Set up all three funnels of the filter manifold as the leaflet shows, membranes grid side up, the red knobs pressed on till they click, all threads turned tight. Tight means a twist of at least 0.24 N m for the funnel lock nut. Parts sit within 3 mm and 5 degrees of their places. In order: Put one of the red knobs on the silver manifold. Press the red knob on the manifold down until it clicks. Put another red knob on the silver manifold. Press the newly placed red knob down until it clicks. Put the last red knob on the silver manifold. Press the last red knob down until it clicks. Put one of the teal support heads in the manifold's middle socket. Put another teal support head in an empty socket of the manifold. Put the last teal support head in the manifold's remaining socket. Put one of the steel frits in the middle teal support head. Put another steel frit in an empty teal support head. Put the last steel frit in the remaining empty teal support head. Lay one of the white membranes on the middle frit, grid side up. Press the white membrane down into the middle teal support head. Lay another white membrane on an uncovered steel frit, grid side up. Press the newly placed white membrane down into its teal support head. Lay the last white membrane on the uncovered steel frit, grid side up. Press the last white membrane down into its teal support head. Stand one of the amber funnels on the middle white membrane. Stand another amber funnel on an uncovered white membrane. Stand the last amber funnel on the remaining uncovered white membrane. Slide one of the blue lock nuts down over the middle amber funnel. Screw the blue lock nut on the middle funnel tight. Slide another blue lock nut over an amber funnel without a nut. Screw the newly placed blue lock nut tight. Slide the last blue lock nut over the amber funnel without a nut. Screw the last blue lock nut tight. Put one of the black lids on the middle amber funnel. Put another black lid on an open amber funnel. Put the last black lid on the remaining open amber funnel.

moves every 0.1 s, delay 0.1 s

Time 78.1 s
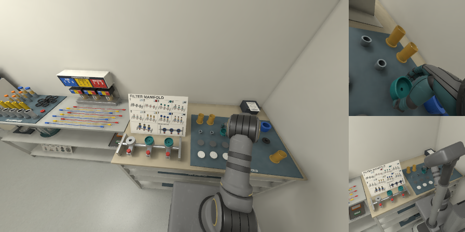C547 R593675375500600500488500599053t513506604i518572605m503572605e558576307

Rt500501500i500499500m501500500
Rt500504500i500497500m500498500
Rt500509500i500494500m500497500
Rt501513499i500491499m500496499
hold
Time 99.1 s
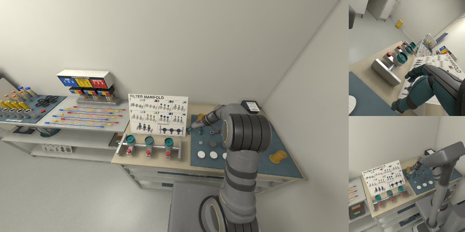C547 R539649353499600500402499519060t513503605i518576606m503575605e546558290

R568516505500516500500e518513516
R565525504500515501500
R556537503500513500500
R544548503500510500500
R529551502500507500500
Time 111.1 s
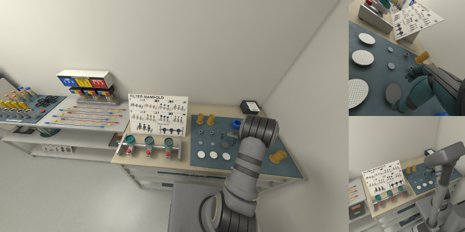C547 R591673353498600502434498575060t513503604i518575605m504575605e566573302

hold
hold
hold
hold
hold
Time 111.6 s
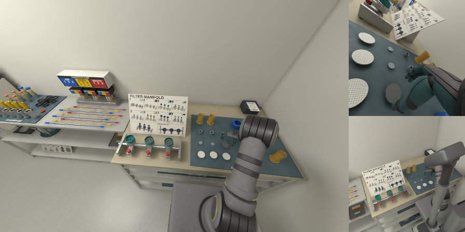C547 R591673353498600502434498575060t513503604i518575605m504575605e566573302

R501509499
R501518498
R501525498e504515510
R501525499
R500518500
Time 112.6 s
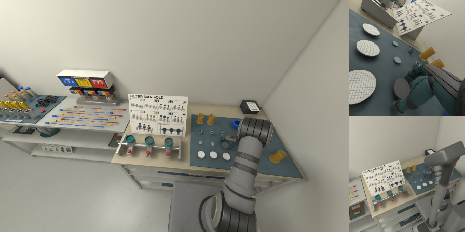C547 R591682353499600502434498575060t513503604i518575605m504575605e568578305

Rt500511500m500489500
Rt500506500i500494500m500495500
Rt500505500i500494500m500495500
Rt500501500i500499500m500499499
Rt500502500i500498500m500498499
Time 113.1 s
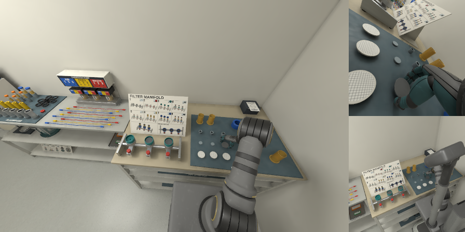C547 R591682353499600502434498575044t513511604i518568605m504567606e568578305

R500493500t500503500m500498500
R499482500
R494467500
R485453500500498500500t500504500i500498500
R472446500500497500500
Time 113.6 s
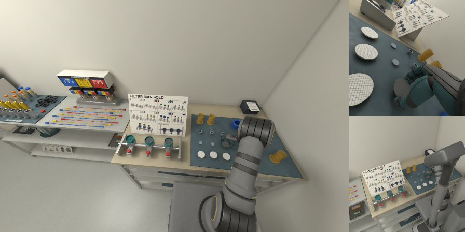C547 R590676353499600502434498575043t512511605i518568605m504566605e565573302

R458448499500494500500
R446456499500493500500
R438465499499492500500
R433474499499492500500
R431481499499491501500
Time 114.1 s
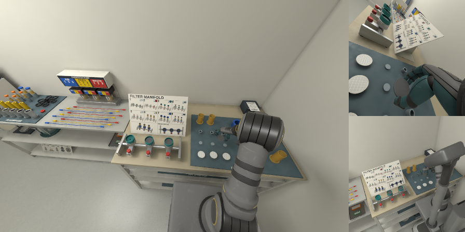C547 R569656352499600501427498568043t512512605i518568605m504566606e553559290

R429487499500491501500
R428490500500491501500
R428493499500491500500
R428494499500491500500e480495489
R428495499500491500500
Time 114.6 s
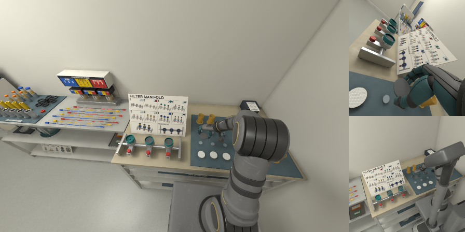C547 R539652352499600501419498558042t512512605i518568605m504566606e545554283

R428496499500491501500
R428496499500491501500
R428496499500491501500
R428495499500491500500
R428495499500491500500
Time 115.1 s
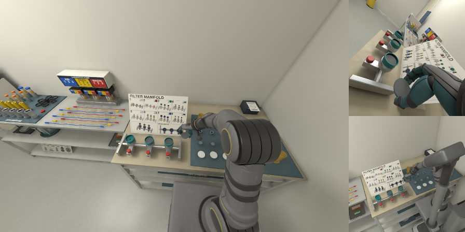C547 R509651351499600501412498548042t512512605i518568605m504566606e538554282

R428495499500491500500
R428495500500491501500
R428495500500491501500
R428495499500491501500
R428495499501490501500e470514509
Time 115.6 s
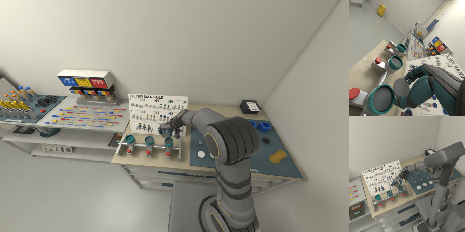C547 R483649351499600500407499537042t512512605i518568605m504566606e529557285

R428495499501490501500
R428495499501491501500t501503499i499497500m500498499
R428496499500491500500
R429496499500491500500
R430498499500491500500
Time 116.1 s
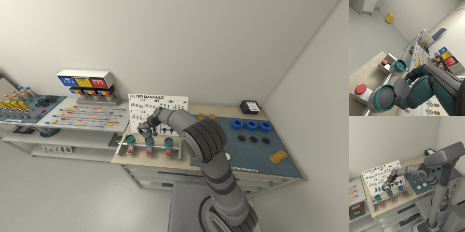C547 R450647351499600500403499523042t513511604i517567605m504565605e516566289

R439502499500493501500
R453507499501494501500
R470509500
hold
R495503501
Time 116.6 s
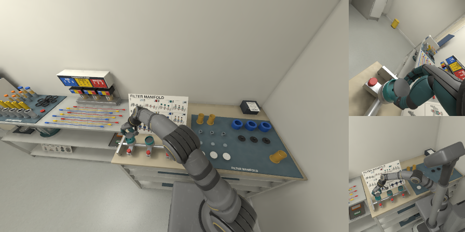C547 R431650350499600500401499515042t513511604i517567605m504565605e506577293

R499500500500500501500
hold
hold
hold
R502499501
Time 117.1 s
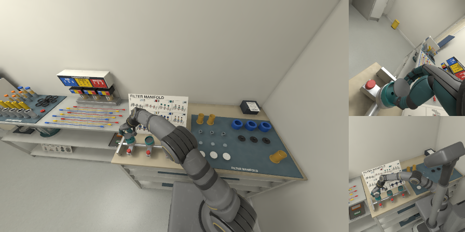C547 R431650350498600500401498515042t513511604i517567605m504565605e506577293

hold
hold
hold
Rt499504500i500498500m500499500
hold
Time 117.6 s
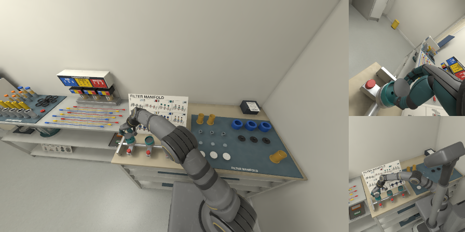C547 R431650350498600500401498515042t513511604i517567605m504565605e506577293

hold
hold
R502499500
hold
hold
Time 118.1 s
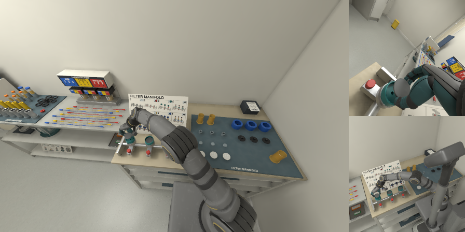C547 R431650350498600500401498515042t512511604i518567605m504565605e506577293

R501499500
hold
R501500500
R501505500497500501500
R501512501494500501500
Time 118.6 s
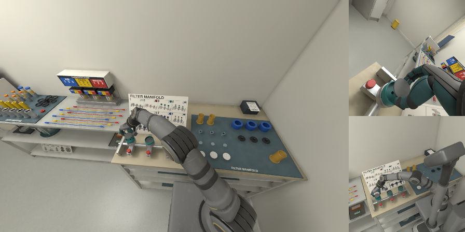C547 R431650350498600500401498515042t512511604i518567605m504565605e506577293

R501515501
R501515500496500501500
R501510500
hold
hold
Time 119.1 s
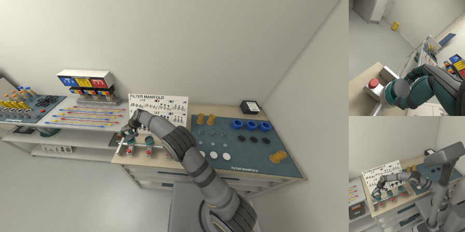C547 R431655350497600495401498515042t512511604i518567605m503565605e506580296

hold
hold
R501499500t500502500i500499500m500499500
R501498500t500501500i500499500m500499500
Rt500499500i500501500m500501500
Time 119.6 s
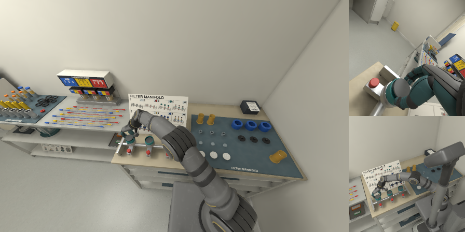C547 R431656350497600495401497515043t512511604i518567605m503566605e506581296

R502496500t500498500i500502500m500502500
R507492499t500497500i500503500m500503500
R515486498t500496500i500505500m500506500
R532485496501501500500t501493500i500506500m500508500e516473489
R548487494501502500500t501495500i500505500
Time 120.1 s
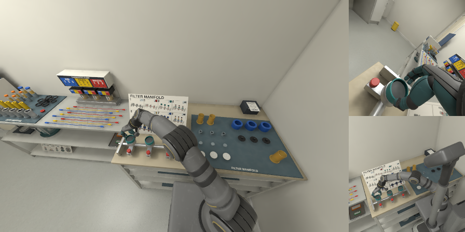C547 R435652350497600495401497515054t512506604i518573606m503572605e508576294

R561491492501503500500
R567494491500504500500
R569497491500504499500
R569498491500503499500
R569499491501503499500
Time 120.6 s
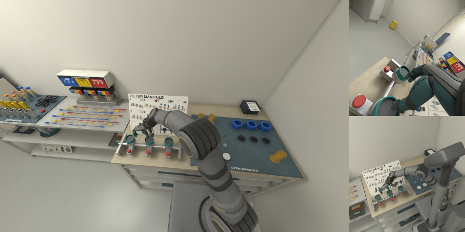C547 R460650347496600496402497521059t513503604i518575606m503575605e522562289

R569498490501503499500
R569498490501503499500
R569498491500503499500e523484482
R569499491500503499500
R568499491500503499500
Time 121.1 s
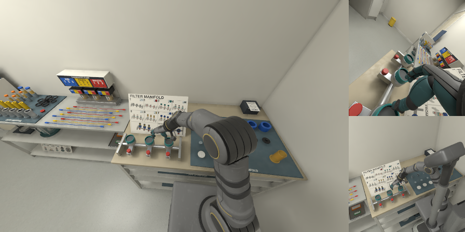C547 R485649343497600498403497524059t513503604i518575606m503575605e534554282

R568499491500503500500
R568500491500503500500
R568502492500503500500
R568505492501503499500
R568509492501504499500
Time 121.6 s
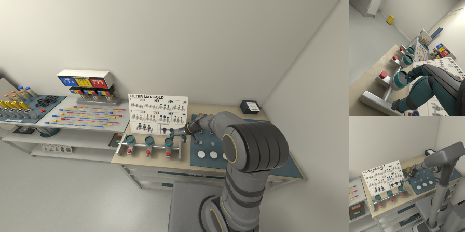C547 R513650340497600499404497529059t513503604i518575606m503575605e542551277

R566513491
R563521491500503499500
R559529492500503499500
R549540494
R537547495500502499500e510521539
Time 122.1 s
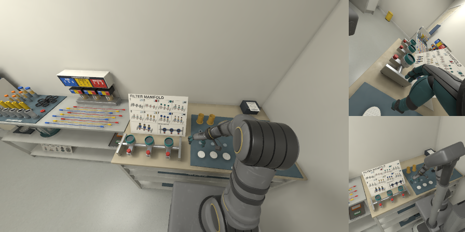C547 R541659336498600500406498533059t513503604i518575606m503575605e547554283

R523546497
R511537499
R504523500
R501511500
R500504500
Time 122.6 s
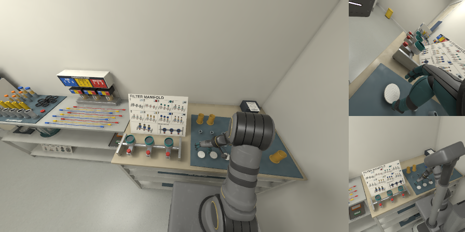C547 R546673335498600500406498534059t513503604i518575606m503575605e550561294

hold
hold
hold
hold
hold
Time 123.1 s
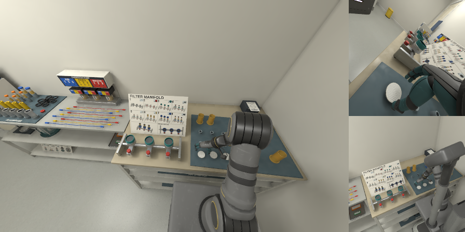C547 R546673335498600500406498534059t513503604i518575606m503575605e550561294

hold
hold
hold
hold
R500500500
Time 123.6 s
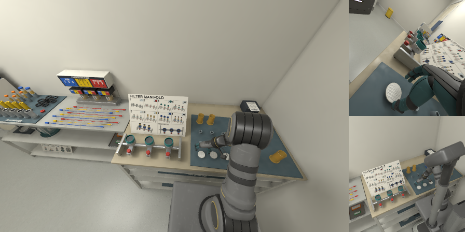C547 R546673335498600500406498534059t513503604i518575606m503575605e550561294

hold
hold
R500509500
R501518500500500501500
R501525500
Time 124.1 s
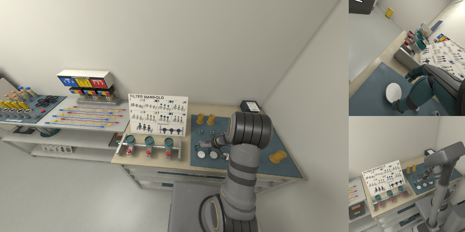C547 R546676335498600500406498534059t513503604i518575606m503575605e550562296

R501525500
R500518500
hold
R501503500
hold
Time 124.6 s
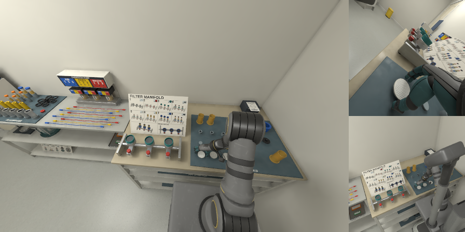C547 R546682335498600500406498534059t513503604i518575606m503575605e552567301

hold
R501499500t500506500i500495500m500494500
R501498500i500490500m500489500
Rt500506500i500490500m500495500
Rt500505500i500496500m500495500
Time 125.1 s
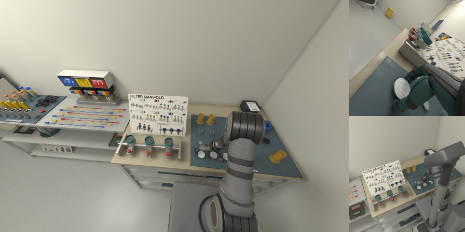C547 R546682335498600500406498534048t513508604i518569606m503568605e552567300

Rt500505500i500498500
Rt500502500i500498500m500499500
Rt500502500i500496500
Rt500503500i500495500m500499500
hold
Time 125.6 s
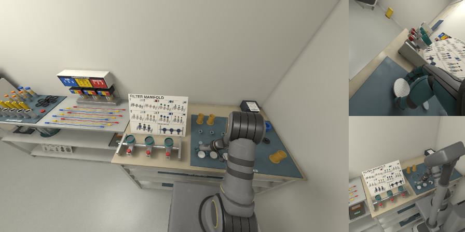C547 R546682335498600500406498534043t513510604i518566606m503566605e552566300

Ri500496499
hold
R501498500
R500488500
R499475500
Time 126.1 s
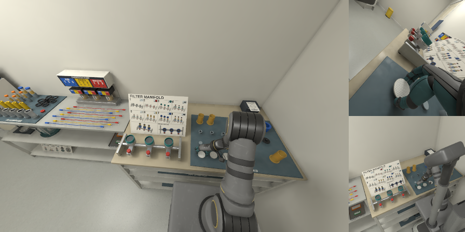C547 R546681335498600500406498534042t512510605i518565605m503565605e551566300

R494458501500499500500
R488445502500498500500
R475441504500496500500
R463444505500494500500
R449455507500491500500
